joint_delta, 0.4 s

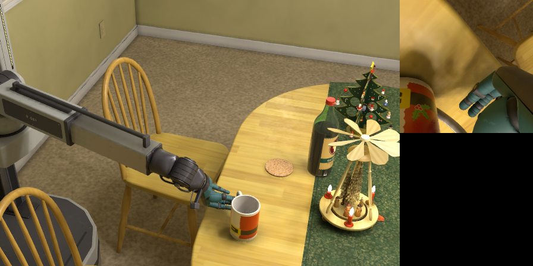R joints 15 89 270 37 -72 159, 902 -108 807, 89 30 -36, -45 38 -80, 34, tips 15 23 122, 21 72 123, 4 72 123, -12 72 120, -28 74 108. Torso joints 493. Camera 1135 -1349 1981, -22 78 -58, 96 27 1

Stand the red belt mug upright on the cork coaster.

R488495518498511507491t499501500i500496500m500498500r500497500l500497500
